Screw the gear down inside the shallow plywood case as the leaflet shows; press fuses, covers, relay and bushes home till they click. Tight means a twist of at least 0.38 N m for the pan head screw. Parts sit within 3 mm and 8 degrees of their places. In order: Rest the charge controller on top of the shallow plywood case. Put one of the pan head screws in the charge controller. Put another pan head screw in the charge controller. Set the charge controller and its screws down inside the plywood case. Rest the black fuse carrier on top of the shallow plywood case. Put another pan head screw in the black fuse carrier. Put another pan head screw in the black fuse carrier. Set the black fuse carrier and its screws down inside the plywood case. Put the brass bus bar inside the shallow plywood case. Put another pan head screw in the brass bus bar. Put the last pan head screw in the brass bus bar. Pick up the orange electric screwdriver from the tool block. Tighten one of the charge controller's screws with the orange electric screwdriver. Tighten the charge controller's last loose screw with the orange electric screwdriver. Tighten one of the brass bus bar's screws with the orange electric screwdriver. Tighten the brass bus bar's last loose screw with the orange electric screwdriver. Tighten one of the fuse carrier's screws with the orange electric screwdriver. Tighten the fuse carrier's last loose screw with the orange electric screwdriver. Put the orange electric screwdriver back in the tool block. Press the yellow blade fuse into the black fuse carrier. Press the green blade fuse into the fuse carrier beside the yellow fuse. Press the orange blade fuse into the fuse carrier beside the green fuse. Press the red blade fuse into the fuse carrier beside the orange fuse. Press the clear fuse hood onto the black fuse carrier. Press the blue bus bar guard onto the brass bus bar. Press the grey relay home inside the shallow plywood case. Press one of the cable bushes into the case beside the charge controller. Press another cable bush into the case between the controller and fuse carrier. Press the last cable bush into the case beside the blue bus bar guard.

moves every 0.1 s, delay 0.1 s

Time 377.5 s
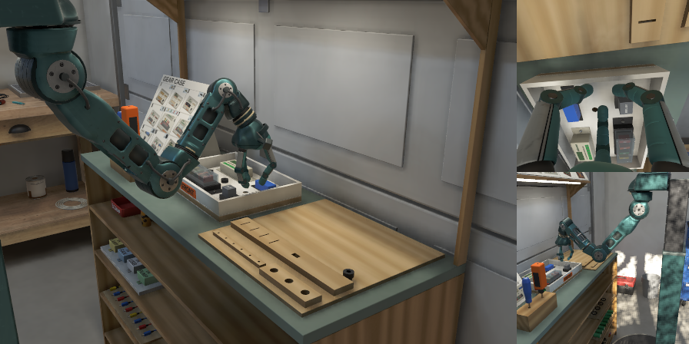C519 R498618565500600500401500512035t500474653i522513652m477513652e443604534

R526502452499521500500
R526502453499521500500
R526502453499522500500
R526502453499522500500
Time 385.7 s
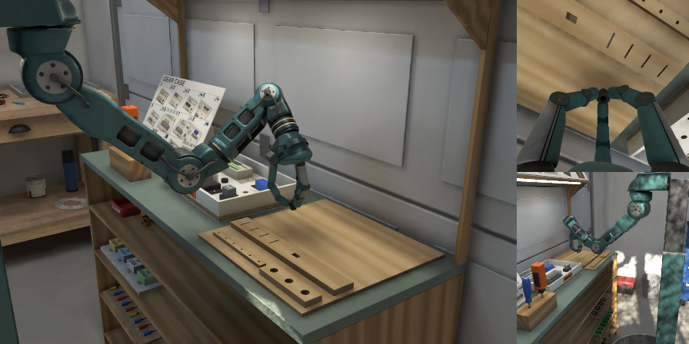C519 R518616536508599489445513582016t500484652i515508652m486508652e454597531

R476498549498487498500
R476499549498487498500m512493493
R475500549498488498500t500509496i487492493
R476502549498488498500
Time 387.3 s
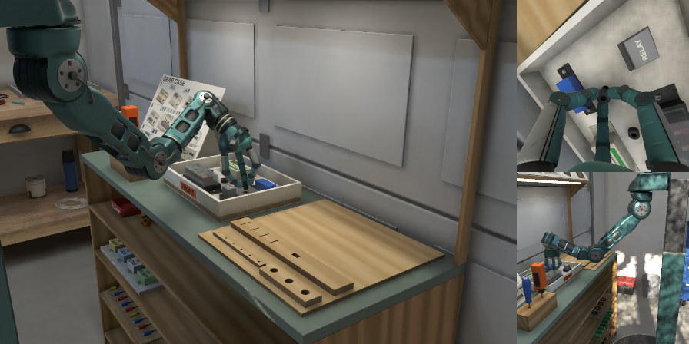C519 R490627592523597489414525545015t500485652i515508652m486508651e431598552

R501507498499500501500
R501507498
R500504499
R498502499
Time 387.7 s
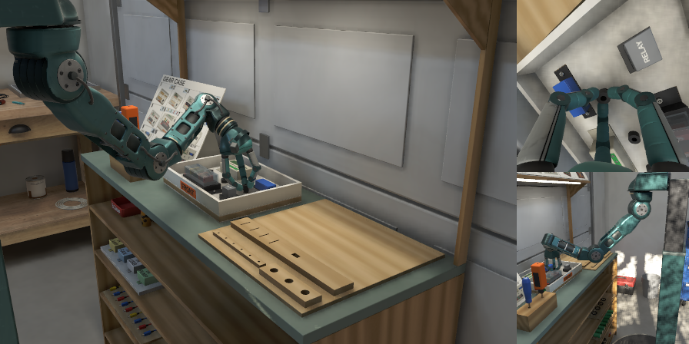C519 R490629591522597488414525545015t500485652i515508652m486508651e431598552

R497501499
R499501501501500501500
R500501503502500503500
R501502501503500505500t500511495i485490491m514493492
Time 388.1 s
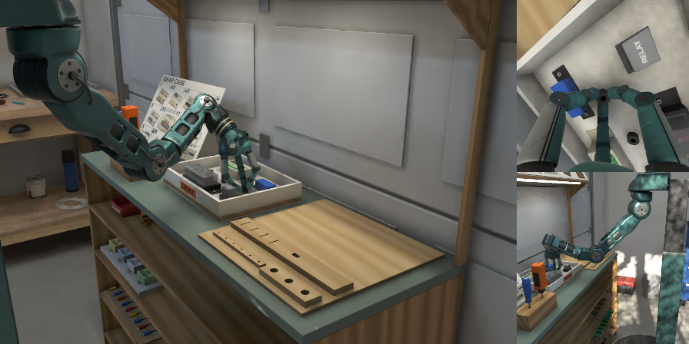C519 R490629591521597489414524545015t500485652i515508652m486508651e431598552

R501501498503500507500i485490491m514493492
R502501498504500509500i485490491m514493493
R503501499505500509500i485490491m514493493
R502501499
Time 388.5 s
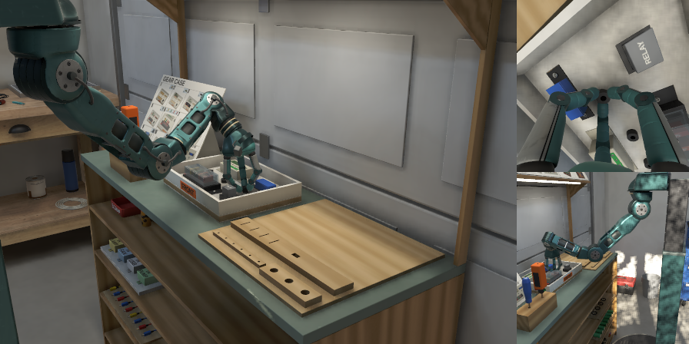C519 R490630591510599494412512546015t500485652i515508652m486508651e435597551

R501500499501500502500i485490492m514493493
R500500500t500510495i486491492m513494493
hold
Rt500507497i490493494m510495495
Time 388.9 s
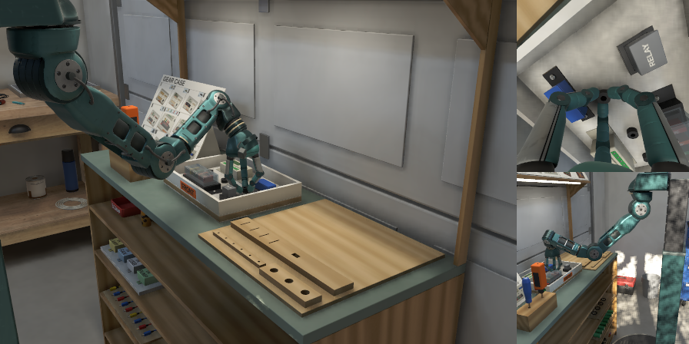C519 R490630591506600496412508546015t500485652i515508652m486508652e436597551

Rt500502499i496498498m503498498
R500500499t500499500i501500500m499500500
Rt500499500m499501500
Rt500498500i501501500m499501500
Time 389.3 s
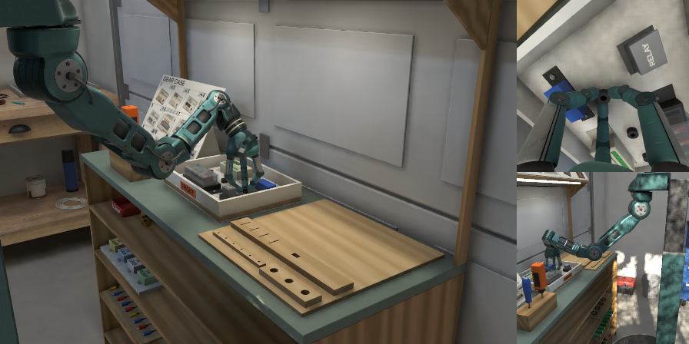C519 R490630591507600496412508546019t500483652i516509652m485509652e436597550

Ri502501500m498501500
Rt500497500i503502500m497502500
hold
Rt500497500
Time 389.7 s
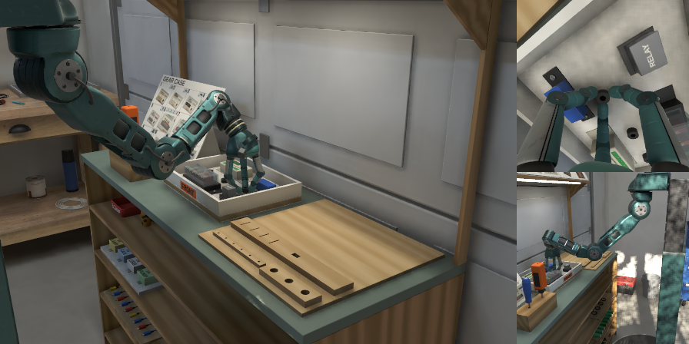C519 R490630591506600496412508546024t500480652i518510652m482510652e436597550

hold
Rt500498500
hold
Ri501500500m499500500
hold
R500499500
R500496500
R500492500
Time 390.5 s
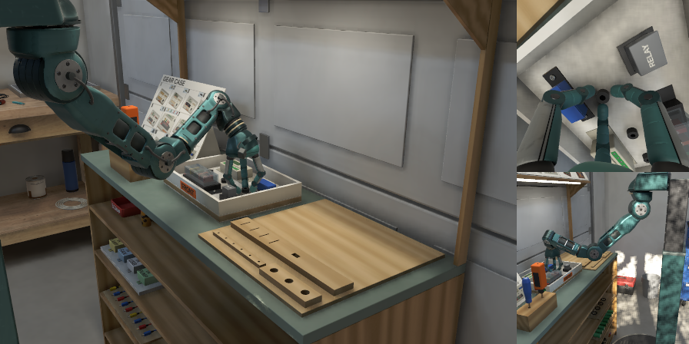C519 R490630591506600496412508546029t500477652i520511652m480511652e436597551

R500490500
R500491500
R500495500
hold
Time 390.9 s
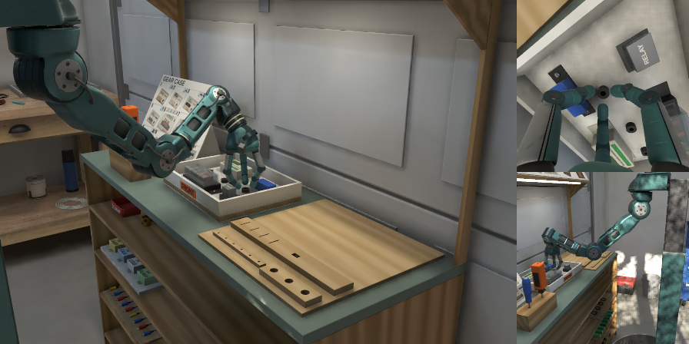C519 R490626591507600496412508546029t500477652i520511652m480511652e437596551

hold
R501500500502500503500t500502500i498499500m502499500
R501500499504500506500t500505500i496498500m503498500
R501500499503500505500
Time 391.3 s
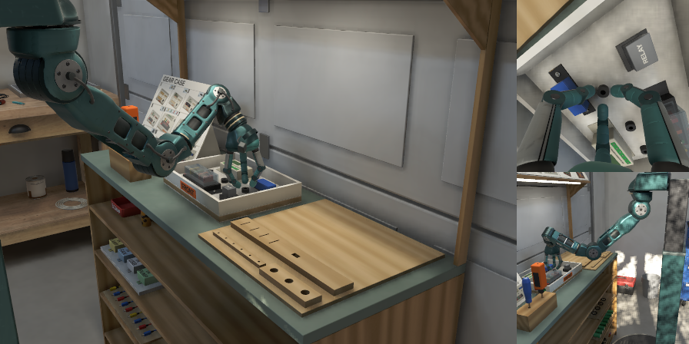C519 R490626591504600498411504546027t500478652i519511652m481511652e438595551

R501500499t500505500i496498500m504498500
Rt500504500i496498500m504498500
Rt500504500i496498500
R500502500t500505500i496498500m504498500
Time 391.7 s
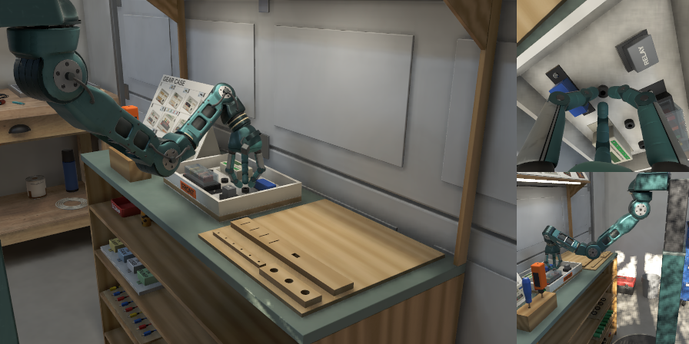C519 R491626591500600499411501546016t500484652i514508652m485508652e439595551

R500504500t500504500i496498500m504498500
R500506500t500505500i496498500m504498500
R500507500t500505500i496498500m504498500
R500508500t500505500i496497500m504498500
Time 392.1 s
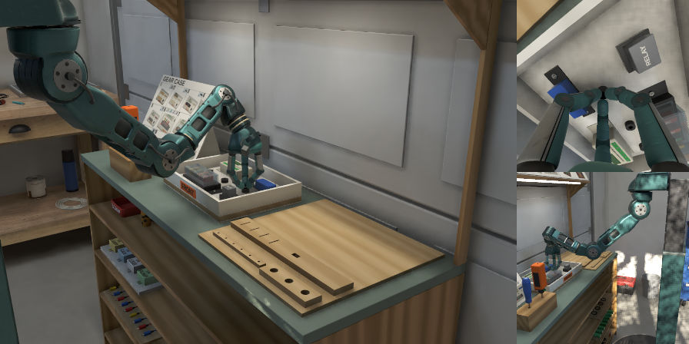C519 R491628591501600500411501546006t500490652i511506653m489506652e438596550

R500511499t500500499i499500499m504498500
R500515499t500500499m504498500
R500517499m504498500
R500517499
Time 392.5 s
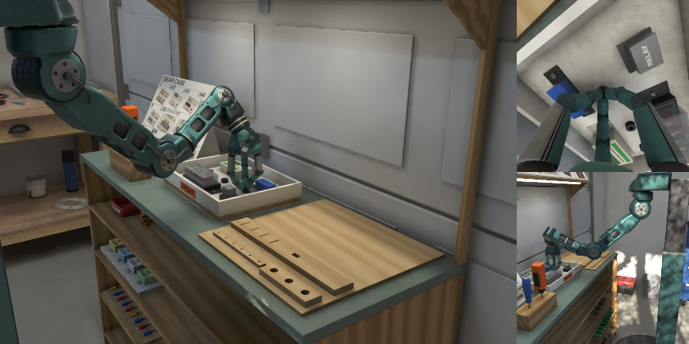C519 R491629591502600501411501546005t500490652i511507653m492505652e438596550

Ri499500500
hold
Rm503498501
R500515498
R500508499t500502499i497499499m501500500
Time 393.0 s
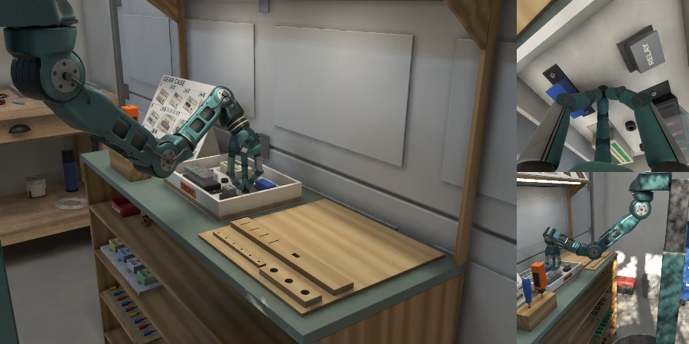C519 R491628591502600501411501546005t500490653i512507653m493504652e438596550

R500500499t500504498i495497497m502499498
R500492499t500500499i498499498m498501499
R499481499500498500500t500493500i504502499m492505501
R497470498501494498500t500487501i509505501m487508502
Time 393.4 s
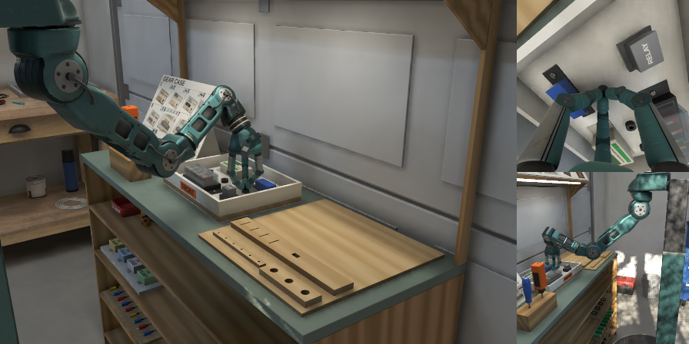C519 R491626591500600500411500546003t500490652i510506651m493504651e439595551

R495465496502491495500i510506501
R494461495503488494500
R494459494504485494500i503502500m497502500
R495462494504486495500
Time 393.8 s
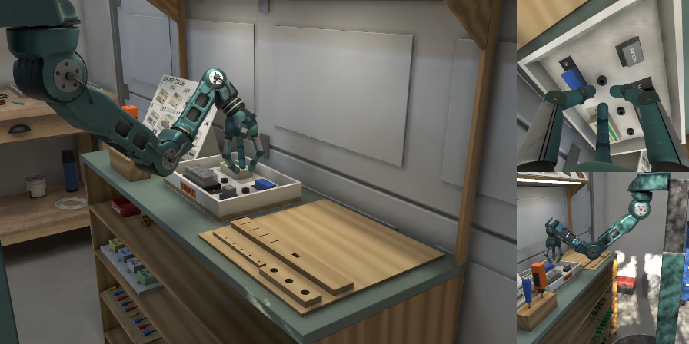C519 R489610590507600504405506532028t500478653i520511652m481511653e438595551

R496468495503488496500
R497474496502490497500
R497482498502493498500
R499491499501496499500
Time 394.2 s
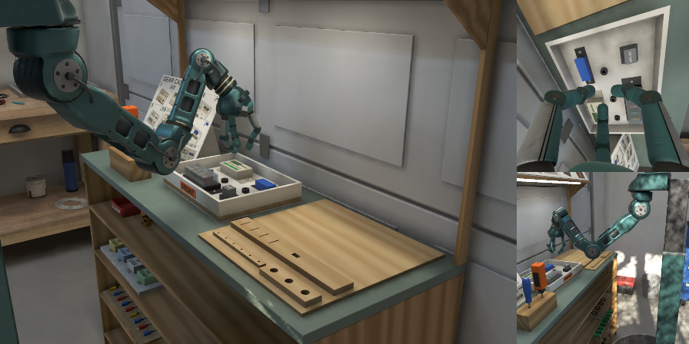C519 R487597588512599511402510516029t500477653i520512652m480511653e439594552

hold
hold
hold
hold
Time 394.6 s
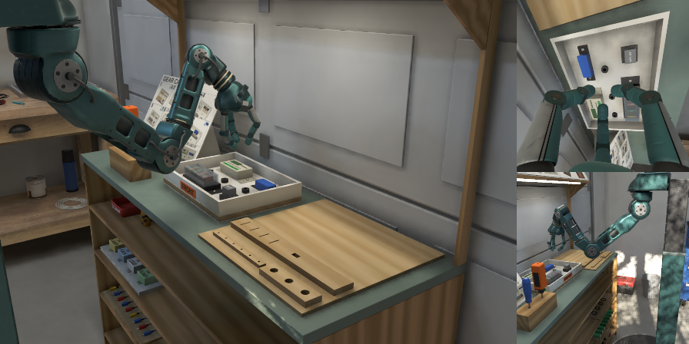C519 R487596588512599511402511513029t500477653i520512652m480511653e439594552

hold
hold
hold
hold
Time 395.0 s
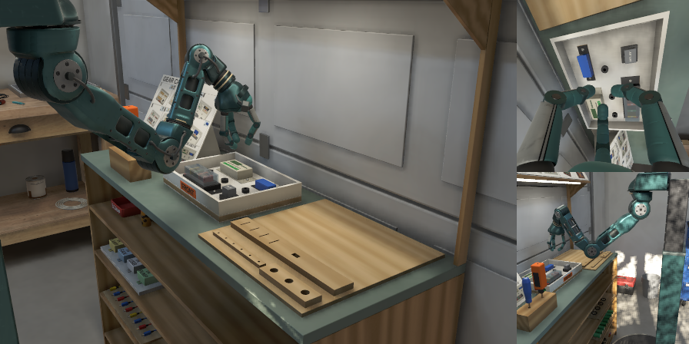C519 R487596588512599511402511513029t500477653i520512652m480511653e439594552

hold
hold
hold
hold
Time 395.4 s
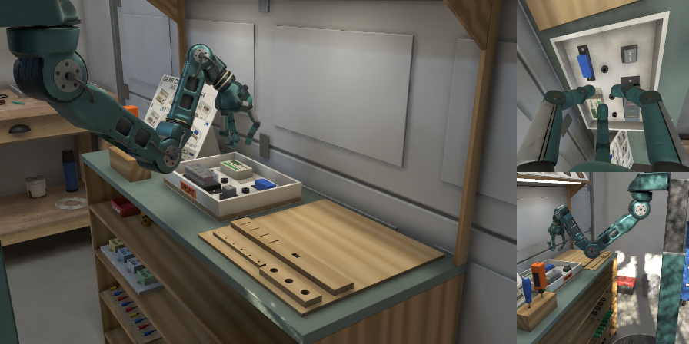C519 R487596588512599511402511513029t500477653i520512652m480511653e439594552

done
